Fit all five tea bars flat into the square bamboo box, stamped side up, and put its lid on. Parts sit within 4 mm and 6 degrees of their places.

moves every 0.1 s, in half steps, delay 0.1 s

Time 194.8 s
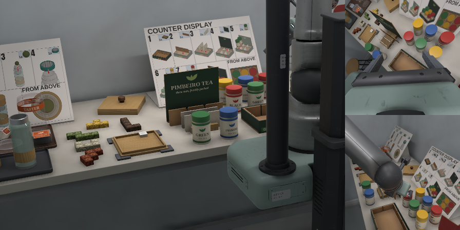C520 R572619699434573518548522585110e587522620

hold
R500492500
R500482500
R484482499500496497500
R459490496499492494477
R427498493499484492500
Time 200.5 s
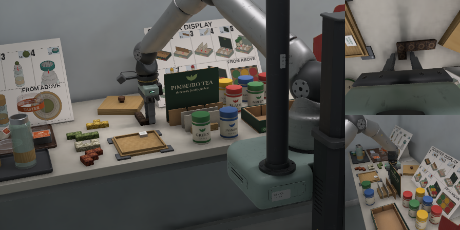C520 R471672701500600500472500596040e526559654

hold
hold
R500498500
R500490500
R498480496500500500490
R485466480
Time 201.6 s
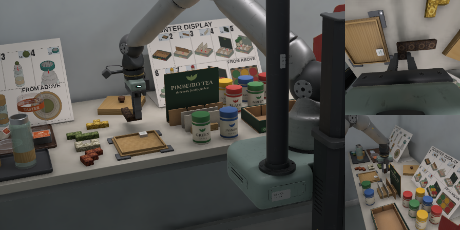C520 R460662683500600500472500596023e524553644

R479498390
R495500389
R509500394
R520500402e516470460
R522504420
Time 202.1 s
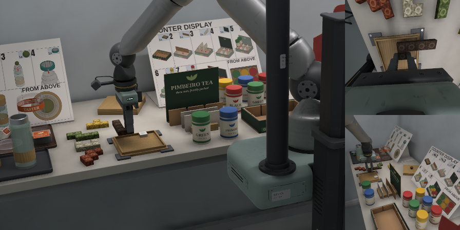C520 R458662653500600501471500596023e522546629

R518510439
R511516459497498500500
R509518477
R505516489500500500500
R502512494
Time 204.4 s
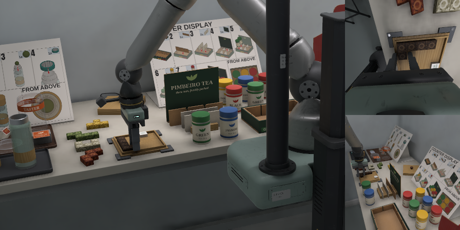C520 R462670641500600501471499596032e521545623

hold
R500496500
R500486500
R485476497498498506500
R460472494493492517500
R431476491488486531511
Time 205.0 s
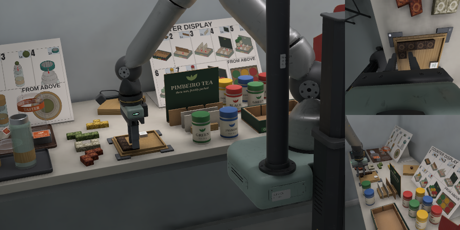C520 R460668640498600500470499595032e523544623

R404484487483482542500
R397492484481480545515
R404500487481482541500
R424506490484486533510
R447512495488492524500
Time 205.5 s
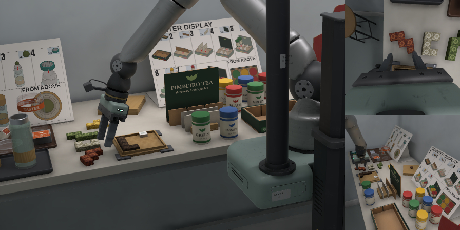C520 R437664637465592483456500590054e524549638

R469512495491494516500
R483510496
R494508498498500503500
R498506499499500502500
hold
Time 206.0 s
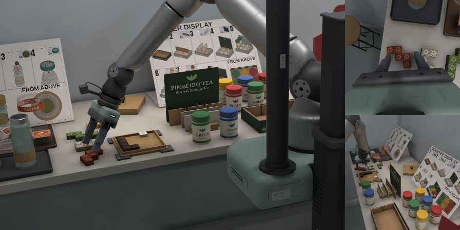C520 R429667636455586475451500587064e523557648

hold
hold
R500508500
R498516499500498500500
R498520499
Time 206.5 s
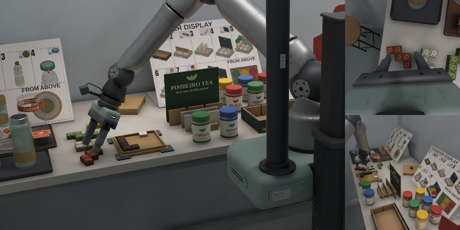C520 R429668636455586475451500587064e523557649

R500518500
R500512500
R500506500500500500477
hold
hold
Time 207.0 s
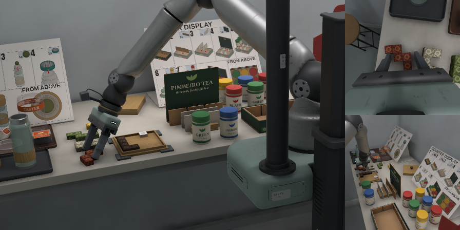C520 R429671636455586474450500587063e522560650

hold
R500498500
R500490500
R505478503500500500490
R527466517500506500500e534472507
R554458535500510500500
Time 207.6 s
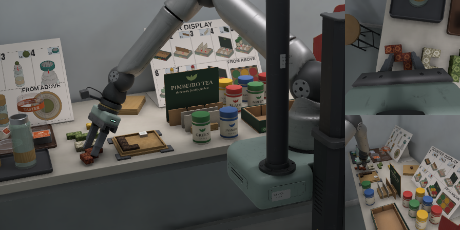C520 R429669636455586474450500587048e523558649

R584464554500516500500
R603478565500520500500
R603492565500520500500
R587504556498516499500
R562508541498512499500
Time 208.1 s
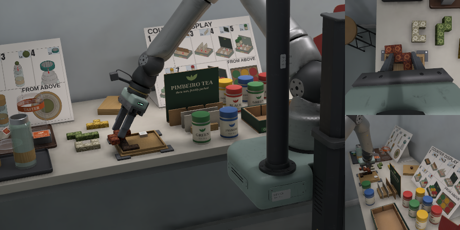C520 R451662650451585482464499593048e543547654

R540510526500508500500
R521508512
R510506507501502498500
R502504504
R500502500
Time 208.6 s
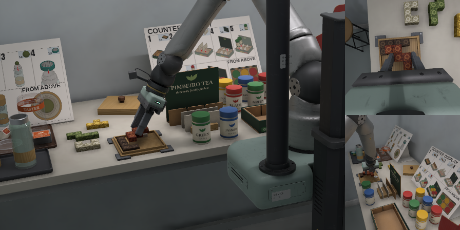C520 R462664657451586485471500596048e550546658

hold
hold
R500500500
R502504501499500502500
R502508501
R502510501
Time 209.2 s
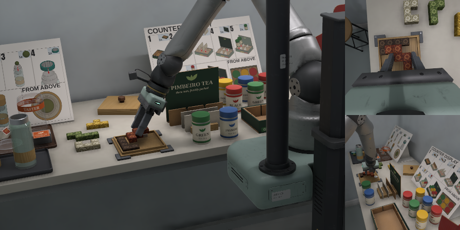C520 R462664657451586485471500596048e550546658

R501510498
R500510500
R500510500
R500510500
R500510500
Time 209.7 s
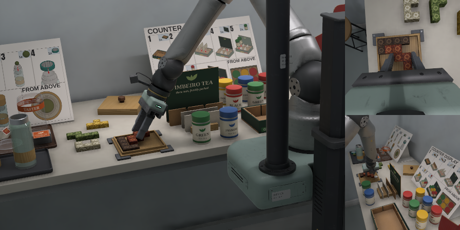C520 R462667657450585485471500596048e550548660

R497510500
R497510500
hold
hold
R500502500498500499510
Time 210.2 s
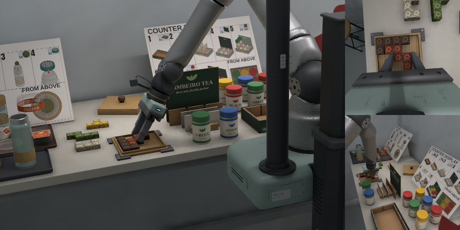C520 R462669657450585485471500596048e548550662

R500502500498500499509
hold
hold
R501498498
R501490498
R496482499
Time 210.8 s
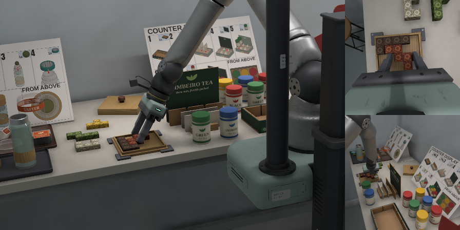C520 R462669657451586484471501596057e548550662

R470476498
R437476492502500501494
R402482487502502501500
R381488485500502500494e416524463
R383498486500502500500e418534467
